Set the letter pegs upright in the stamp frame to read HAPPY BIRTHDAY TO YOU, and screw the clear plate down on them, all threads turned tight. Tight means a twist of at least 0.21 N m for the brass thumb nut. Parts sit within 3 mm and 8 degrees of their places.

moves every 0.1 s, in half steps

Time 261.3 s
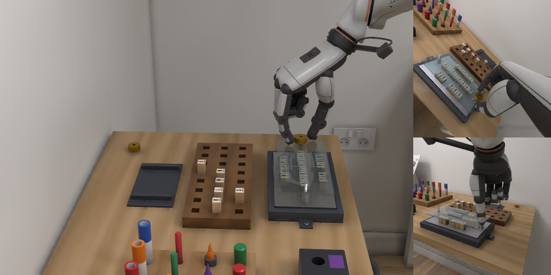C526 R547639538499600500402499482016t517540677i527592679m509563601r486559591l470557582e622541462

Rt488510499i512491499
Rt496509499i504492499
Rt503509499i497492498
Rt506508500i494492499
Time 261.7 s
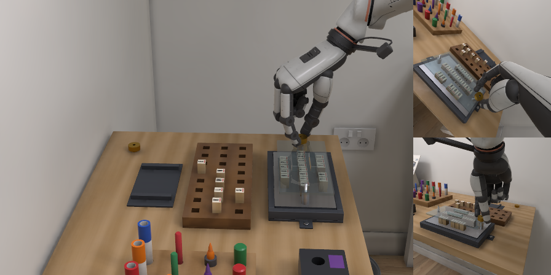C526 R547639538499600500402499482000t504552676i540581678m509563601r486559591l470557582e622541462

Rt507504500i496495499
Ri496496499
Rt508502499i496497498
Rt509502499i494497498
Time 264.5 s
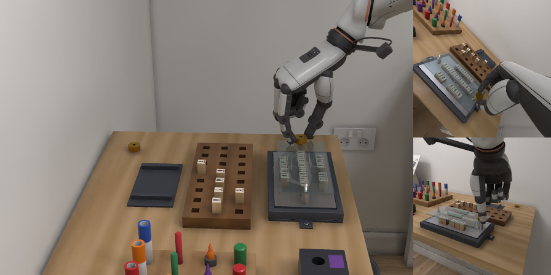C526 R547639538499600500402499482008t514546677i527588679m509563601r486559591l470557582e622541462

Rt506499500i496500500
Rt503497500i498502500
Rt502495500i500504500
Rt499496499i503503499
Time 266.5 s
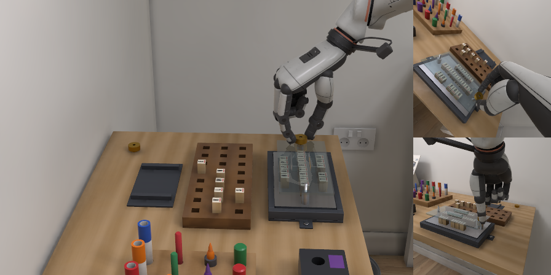C526 R547639538499600500402499482009t518545677i525588678m509563601r486559591l470557582e622541462

Rt504498500i497501500
Rt502495500i499504500
Rt501495500i501504500
Rt494498500i506503500
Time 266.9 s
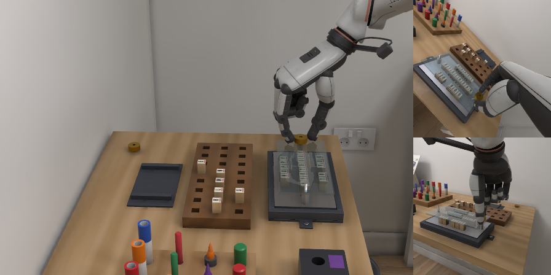C526 R547639538499600500402499482015t521541677i522591678m509563601r486559591l470557582e622541462

Rt487503500i513498500
Rt483508500i516494500
Rt486509500i513491500
Rt494509499i505492499
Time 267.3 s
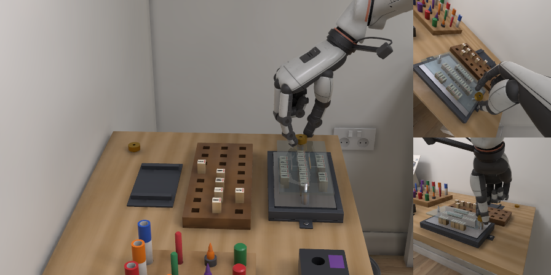C526 R547639538499600500402499482007t504546677i540587678m509563601r486559591l470557582e622541462

Rt502509499i498492498
Rt507509499i495492498
Rt507505500
Rt507503500i496495499
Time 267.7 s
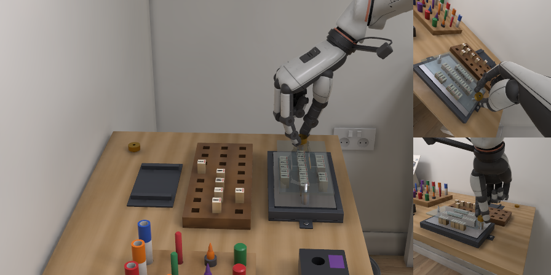C526 R547639538499600500402499482000t504553676i539581678m509563601r486559591l470557582e622541462

Rt507502500i495496499
Rt509502499i494497498
Rt511502499i493497498
Rt512502499i493497498
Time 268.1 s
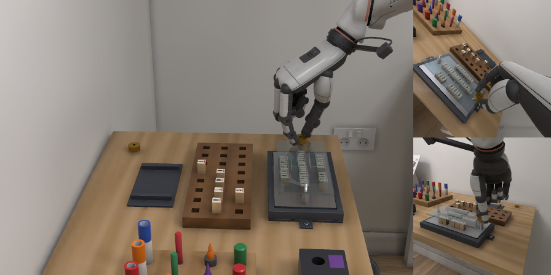C526 R547639538499600500402499482004t508549676i534585678m509563601r486559591l470557582e622541462

Rt512503499i492496498
Rt512504499i493495498
R502498499500500500500t512505499i494494498
Rt508498500i496501500
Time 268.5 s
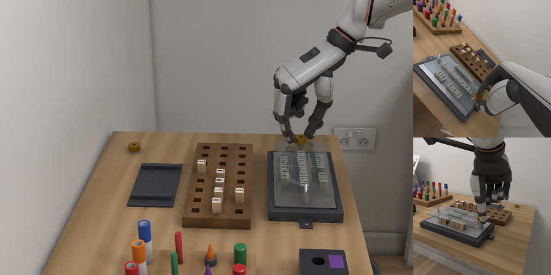C526 R547639538498600500402499482008t516546677i524588678m509563601r486559591l470557582e622541462

R501498497t506496500i498503500
Rt504495500i500505500
Rt498497500i504503500
Rt490500500i510500500
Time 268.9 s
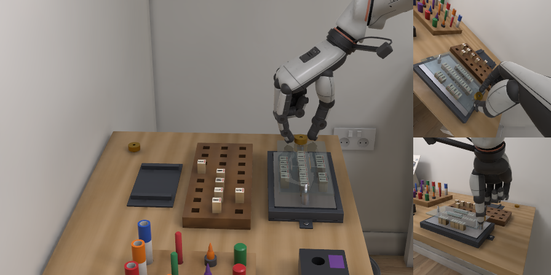C526 R547639538499600500402499482015t521541677i523592678m509563601r486559591l470557582e622541462

Rt484505500i515495500
Rt483509500i514492500
Rt490509500i508492500
Rt499509500i501492499
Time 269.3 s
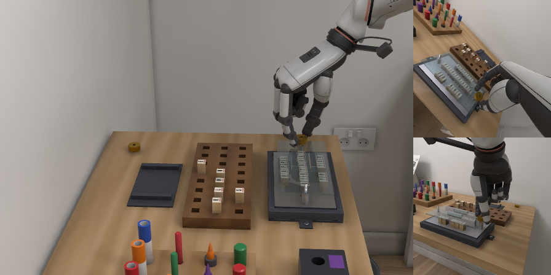C526 R547639538499600500402499482005t502548677i541585679m509563601r486559591l470557582e622541462

Rt506509499i496491498
Rt507508499i495492498
Rt506503500i496495499
Rt507502500i496496498
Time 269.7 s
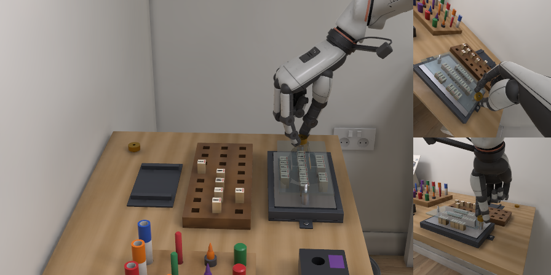C526 R547639538499600500402498482000t505553677i538582679m509563601r486559591l470557582e622541462

Rt508501500i495496498
Rt510501499i493497498
Rt512500499i492497498
Rt513501499i492496498
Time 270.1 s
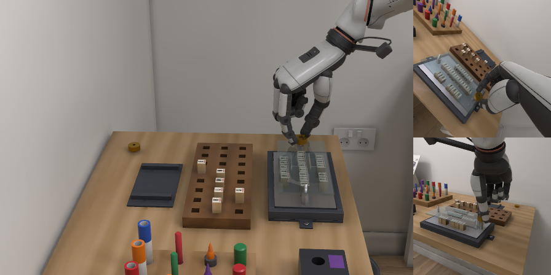C526 R546639538498600500402498481002t508551676i532586678m509563601r486559591l470557582e622541463

Rt514501500i493495498
Rt514503500i494495498
Rt514504499i496494498
Rt509502499i498496498
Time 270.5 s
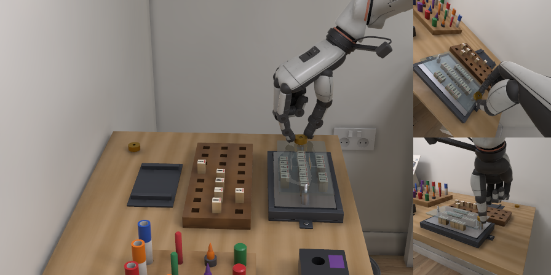C526 R547639538498600500402499481008t516546676i523588678m509563601r486559591l470557582e622541463

Rt505497500i499501500
Rt504494500i500505500
hold
hold
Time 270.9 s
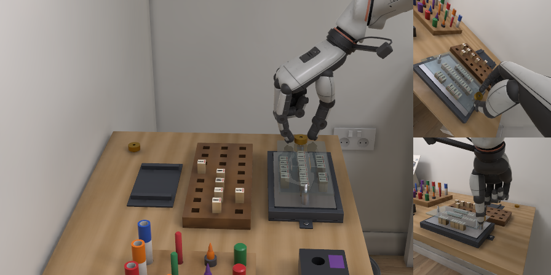C526 R547639538499600500402499482016t521540676i523592678m509563601r486559591l470557582e622541462

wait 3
Ri499500500m500500502r500499501
Ri499501500m500500503r500499502l500499502
hold
Rt500495501i499505500m500500502r500499502
R501494497m500499502l500499501
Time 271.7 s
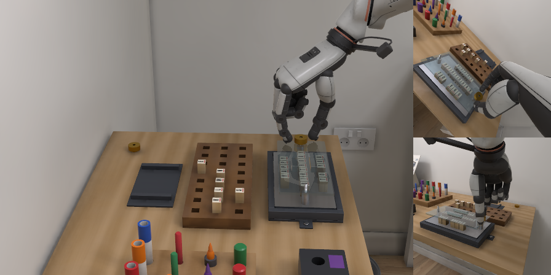C526 R547639538499600500402499482020t521538677i522596678m509563605r486557593l470556584e622541462

R501488497r500500501
R500482500t500498500
R499478498500504500500
R501476497500512500500
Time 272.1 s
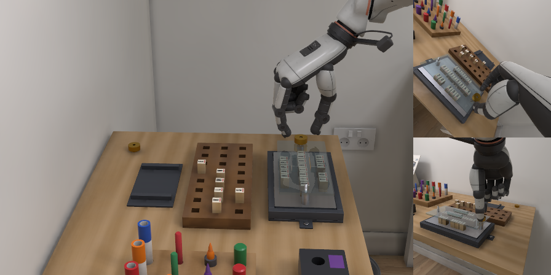C526 R547636538499600500401499483024t521535677i521598678m509562606r486557594l469555585e623540461

R499476494500518500500
R495480489500522500500
R492486484501524502500
R488488477501526502500
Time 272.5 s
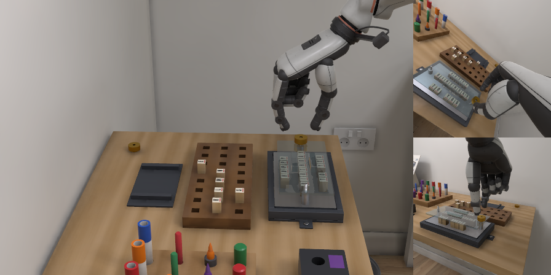C526 R545632535498600500400498501024t521535677i521598678m509562606r486557594l469555585e626539454

R485490467500528500500
R481492460501530502500
R480496456503532501500
R479498454502534499500
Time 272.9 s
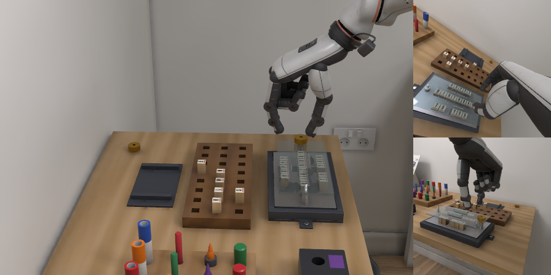C526 R541631527499600500403499525024t521535677i521598678m509562606r486557594l469555585e631538444

R478496455501536502500
R480496459501536502500
R481498460500534500500
R479498461500532500500
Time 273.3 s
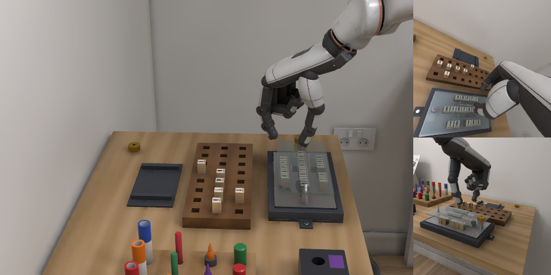C526 R537631518499600501413499550024t521535677i521598678m509562606r486557594l469555585e638538436

R480498463501530502500
R483498464501528502500
R484500465498528501500
R482500466498530501500
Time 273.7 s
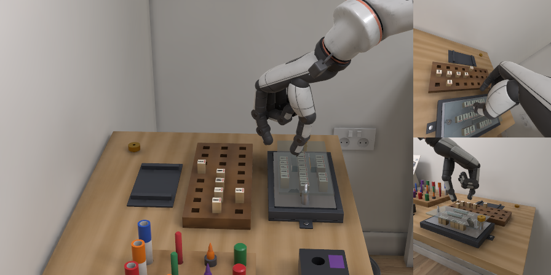C526 R533631511499600501426499568024t521535677i521598678m509562606r486557594l469555585e643539434

R482500462500532500500
R481498460500534500500
R480498459500534500500
R477500458500534500500
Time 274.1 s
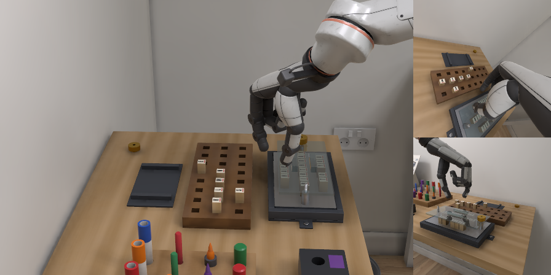C526 R530631503499600502443498582024t521535677i521598678m509562606r486557594l469555585e644538437

R477502458500534500500
R477504458499534498500
R479508461499532498500
R482512466498530501500
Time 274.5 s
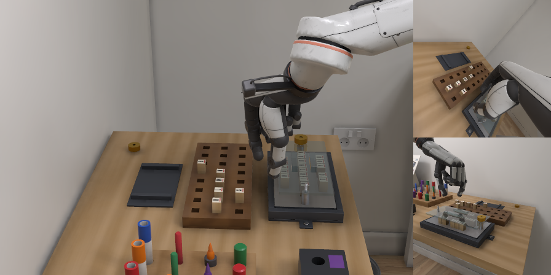C526 R525631495499600502466497594024t521535677i521598678m509562606r486557594l469555585e638538440

R487520471498528501500
R490524476497524499500
R491528482499522498500
R493532488499520498500
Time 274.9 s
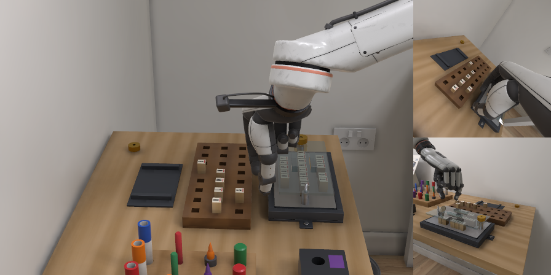C526 R522637489499600502487497599024t521535677i521598678m509562606r486557594l469555585e629538442

R495534491
R500534496498504501500
R502530499
R500526500
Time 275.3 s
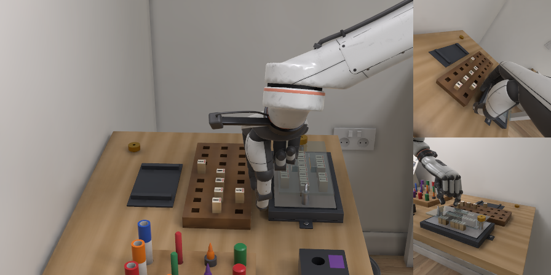C526 R522644488499600502491498600024t521535677i521598678m509562606r486557594l469555585e624538443

R502522499
R502516499
R500510500
R500506500
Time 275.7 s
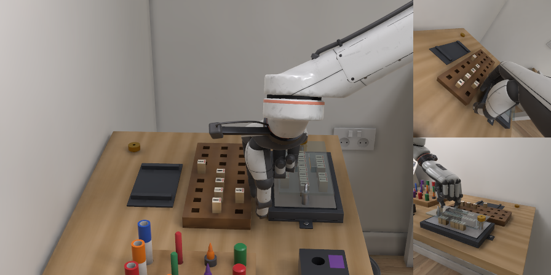C526 R522648488499600502491498600024t521535677i521598678m509562606r486557594l469555585e622538443

hold
hold
R500500500
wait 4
R503484501
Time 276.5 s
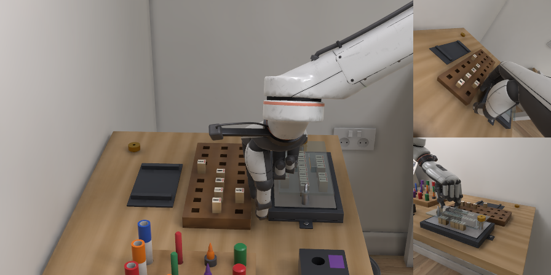C526 R522648488499600502491498600024t521535677i521598678m509562606r486557594l469555585e622538443

R503464501
R500442500500496500500
R499430503501492497500
R491438512501488497500
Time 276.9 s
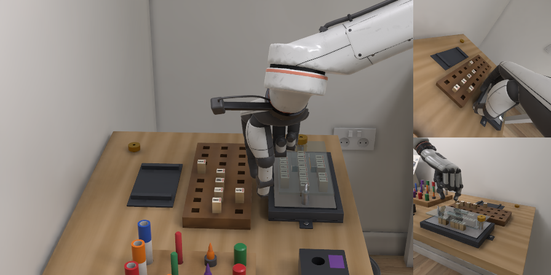C526 R522635489500600502486498599024t521535677i521598678m509562606r486557594l469555585e627538442

R478456525500484500500
R456476548500480500500
R440488567500478500500
R432498576500478500500
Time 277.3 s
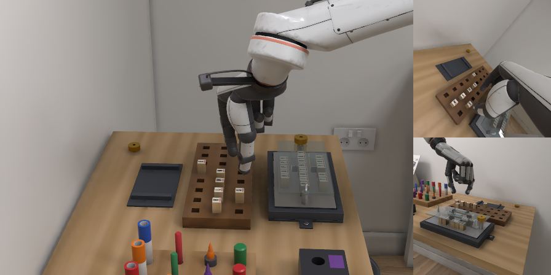C526 R511631500501600501471499596024t521534677i521598678m509562606r486557594l469555585e623538444

R430500577501476502500
R428500578502474503500
R430498577502474503500
R430498577502476503500
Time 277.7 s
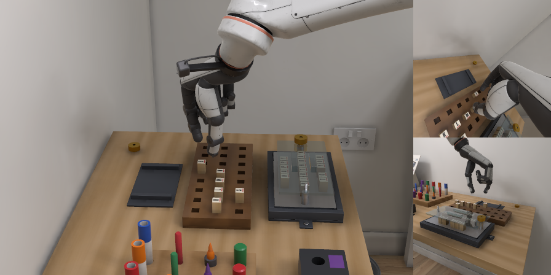C526 R495631517501600501453500588024t521534677i521598678m509562606r486557594l469555585e610541451

R428498578502476503500
R430500577502476503500
R430500577502476503500
R428500578500478504500
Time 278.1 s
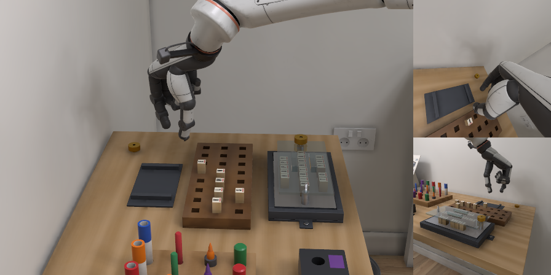C526 R480631533501600501438500578024t521534677i521598678m509562606r486557594l469555585e596548461

R428500578500478504500
R431502579502482503500
R432508576503484505500
R441528564501490506500
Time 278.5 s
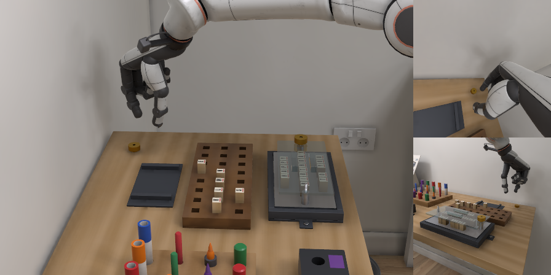C526 R466632548500600501428500570024t521534677i521598678m509562606r486557594l469555585e581562474

R450548553500494504500
R466562537
R480564521502500503500
R490548511
